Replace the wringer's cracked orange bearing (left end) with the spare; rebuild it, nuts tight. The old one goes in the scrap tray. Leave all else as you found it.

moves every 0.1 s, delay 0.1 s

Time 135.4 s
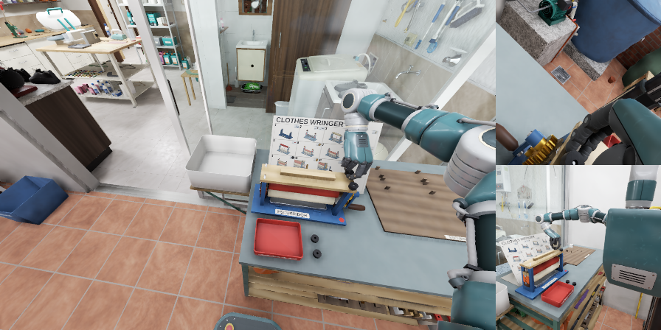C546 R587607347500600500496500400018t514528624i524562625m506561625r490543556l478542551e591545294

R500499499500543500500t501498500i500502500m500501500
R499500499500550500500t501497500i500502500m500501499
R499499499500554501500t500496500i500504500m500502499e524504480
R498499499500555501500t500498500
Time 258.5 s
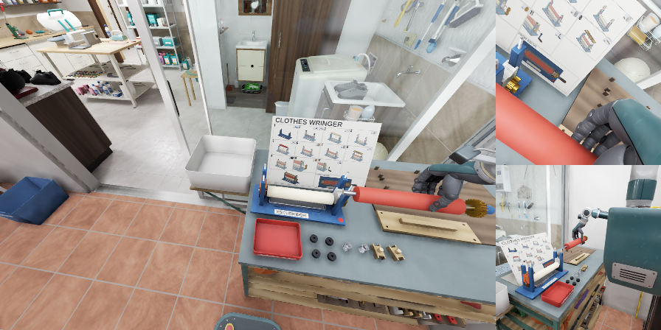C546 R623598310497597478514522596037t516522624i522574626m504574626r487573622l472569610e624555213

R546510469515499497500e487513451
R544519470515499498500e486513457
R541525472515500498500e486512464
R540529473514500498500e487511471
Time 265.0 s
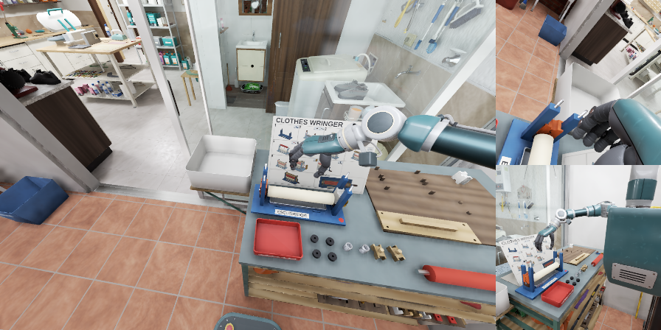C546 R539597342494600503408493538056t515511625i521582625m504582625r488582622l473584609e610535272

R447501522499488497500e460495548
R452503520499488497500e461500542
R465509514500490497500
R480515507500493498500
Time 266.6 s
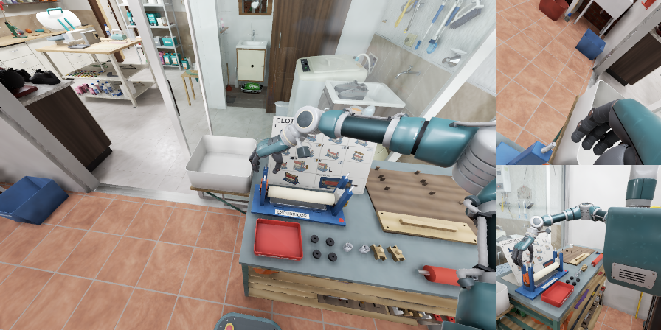C546 R517613353500600500401500516045t515517625i521576625m504576625r488577622l473577609e592542293

R498534499499500498500t500501500i500499500m500499500l500499500
R498530499499500495500t501511498i499495499m500497499
R498523499499500492500t500502500i500499500m500499500
R497517499499500490500t500508499i500495500m500497500
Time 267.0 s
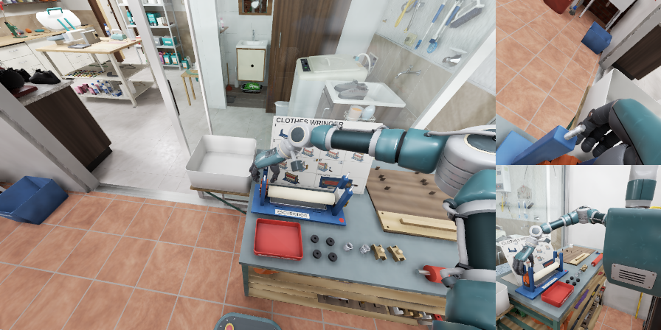C546 R517626352507600499402507516033t516524624i521572625m504573625r488574622l473576609e588546296

R497514499499500490500t499496501i500502501m500500501
R497510500499500492500
Rm500501500
R499501499t500498500
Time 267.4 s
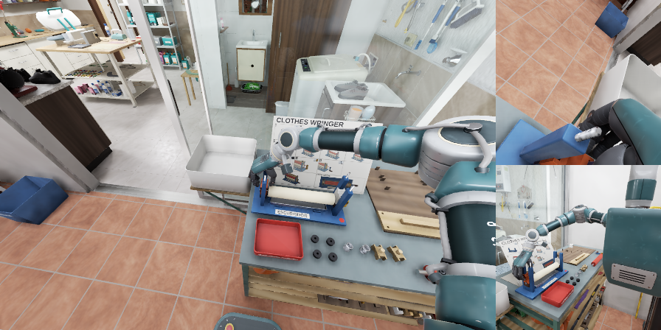C546 R517630353517598497403518516037t515521625i521573626m504573626r488574622l473576609e583544300

hold
hold
Rt500506500i500494500m500495500r500495500l500494500
hold
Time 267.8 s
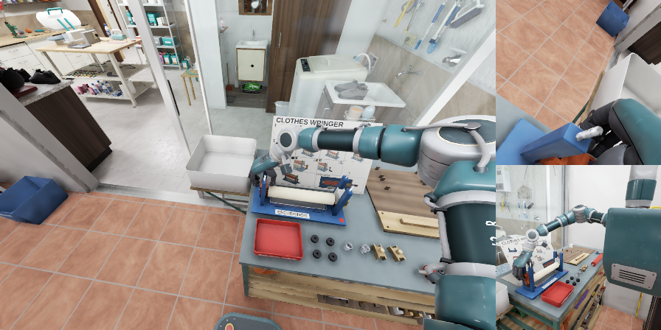C546 R517630353517598497403518516037t515521625i521573626m504572625r488573622l473575609e583545300

Ri500493500m500495500r500495500
Rt500505500i500493500m500495500r500495500l500495500
Rt500505500i500493500m500495500r500495500l500495500
Rt500505500i500496500m500495500r500495500
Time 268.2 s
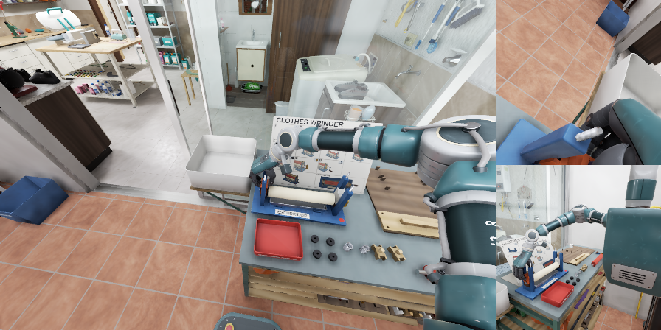C546 R517630353517598497403518516024t515527625i521565626m504566625r488566622l473568609e583545300

Rt500502499i500497499m500499500r500494500l500495500
Rt501510497i500493498m500498499r500493500l500494500
Rt502518494i500489496m500496498
Rt502523492i499486495m500494497
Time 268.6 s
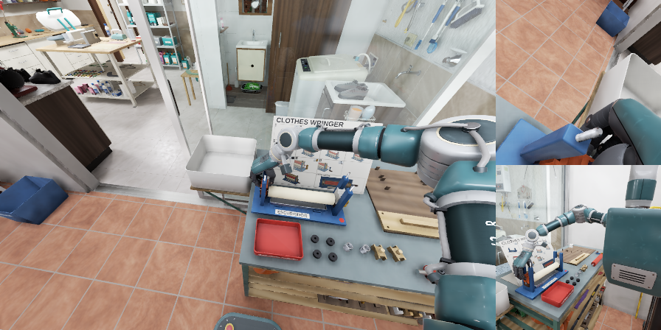C546 R517630353517598497403517516022t515528624i521564626m504565625r488560622l472561609e583545300

R500497498501500501500t502522493r500496498
R500492498501500504500l500499500
R501487498502500507500i500486496r500495498
R502485498502500509500r500497499e516503490
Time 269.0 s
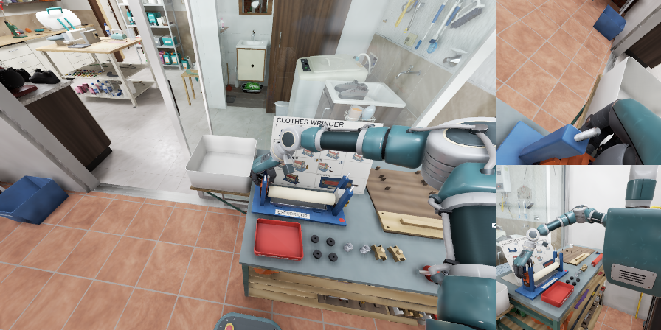C546 R517628352512599499402512516020t515529624i521564626m504565625r487559622l472560609e587545297

R501484499502500509500
R500483499501500507500
R500478498501500505500t502520494i499485495r501495498
R499471498
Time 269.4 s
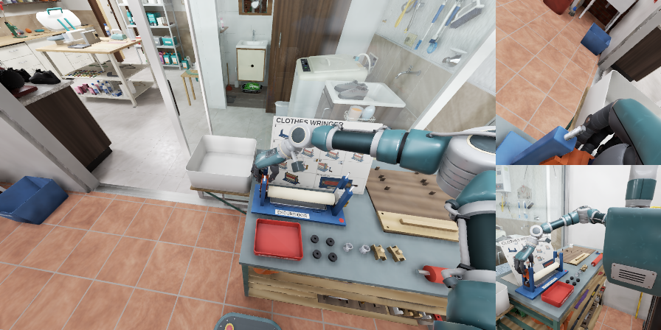C546 R517621352502600500401502515020t515530624i522565626m504565625r487561622l472560609e591546294

R499465498e503483495
R499463498
R498463499
R498463499
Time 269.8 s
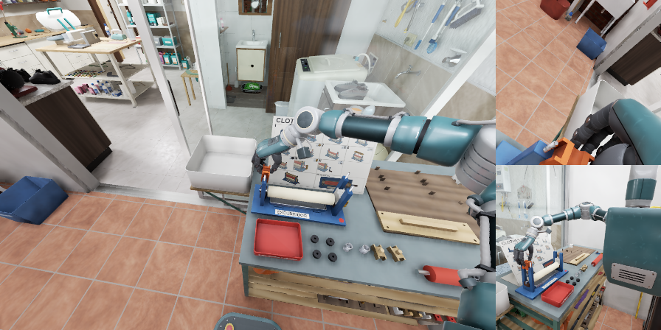C546 R517607352501600501401501516020t515530624i521564626m504565625r488556621l472560609e593539292

R498465498e501485495
R500468496e501483494
R503474486
R507484470
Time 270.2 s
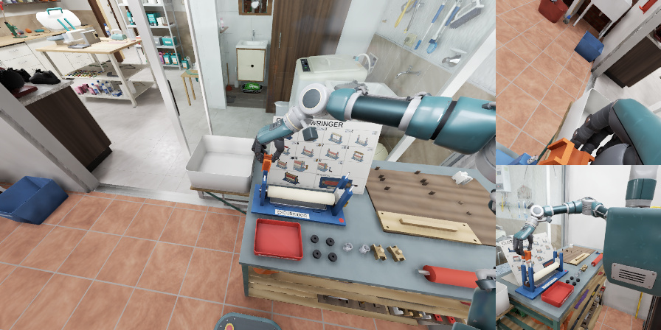C546 R517594350501600501401501516020t515529624i521564626m504565625r488556620l472560609e594532289

R511493456
R514499447e530496466
R514507445e529499465
R513518447e526505467
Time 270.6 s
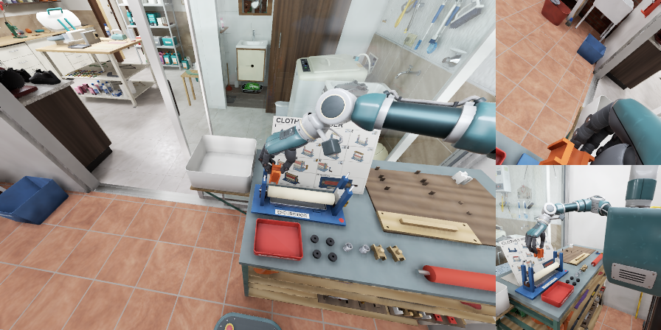C546 R523593330501600501401500516020t515530624i521564626m504565625r488556620l472560609e606530276

R511531456e522513474
R508543466e516516483
R506551474499500500500e510518492
R505554478e507522497
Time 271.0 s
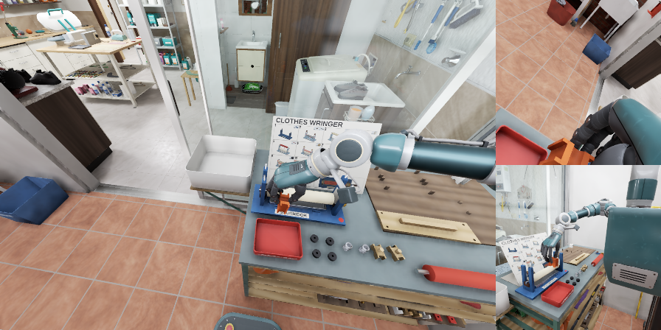C546 R527609316500600501401500516020t515530624i521564626m504565625r488556620l472560609e612535269

R504553480e510531496
R504551481e509533496
R503543484e506532496
R502531488e504524496
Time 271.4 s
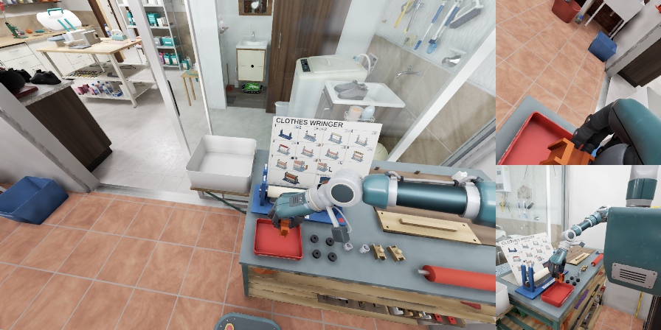C546 R529630308500600500401500516020t515530624i521564626m504565625r488556620l472560609e615547268

R500517493e503512497
hold
R498501499
hold
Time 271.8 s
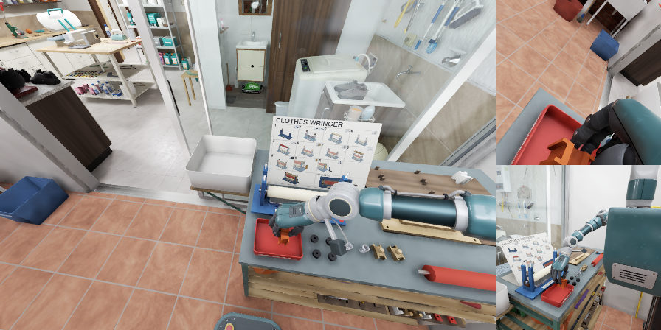C546 R530635307501600500401500516020t515530624i521564626m504565625r488556620l472560609e615550267

hold
R496504500500501498500
R493509501499501496500e494506511
R491518503499501495500e492513515
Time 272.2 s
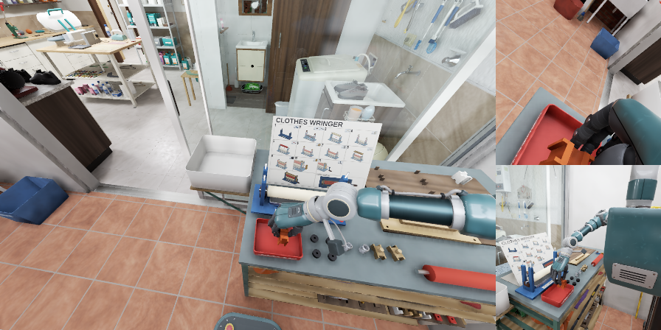C546 R528637307503600500401503516020t515529624i521564626m504565625r488556620l472560609e614551270

R492524503499501495500
R495523501
R497518499
R499512498500500500500
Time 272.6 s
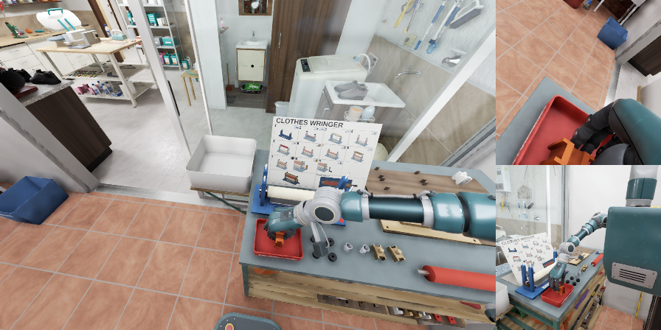C546 R527646308508600499402508517020t515529624i521564626m504565625r488556620l472560609e611556275

R499508499
R499504499
hold
R499500499
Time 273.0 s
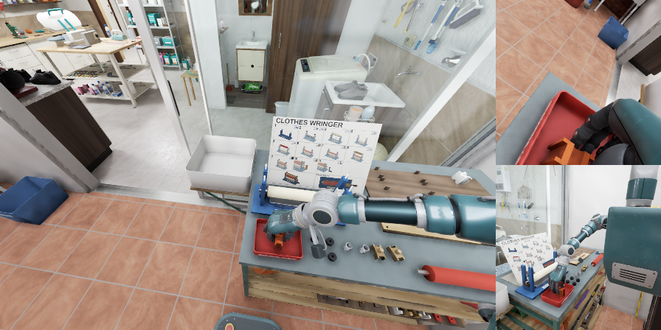C546 R527648308508600499402508517020t515530624i521564626m504565625r488556620l472560609e610558276

hold
Rt501514496i499488496m501495498
Rt500505499i500496499m500498500
Rt500499500i500501500m500501500r500501500
R499499499t500499500i500501500r500502500l500502500
Rt500498500i500502500m500502500r500503500l500503500
Rt500498500i500502500m500503500r500503500l500504500
R498500499t500495500i500507500m500506500r500508500l500508500
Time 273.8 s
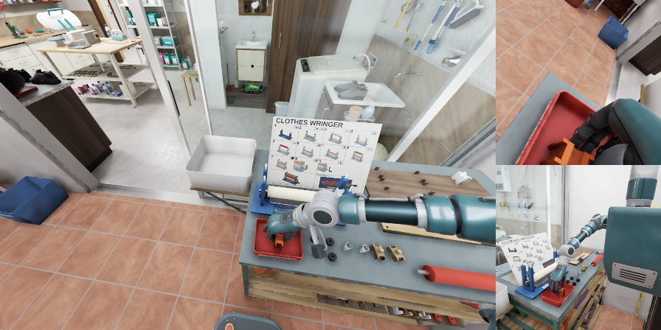C546 R527648308508600499402508517025t515527624i522567626m504567625r488558620l472562609e610558276

Rt500493500i500508499m500506500r500512501l500512500
Ri500505499m500504500r500513501l500511500
Rt500497500r500509501
Rl500503500
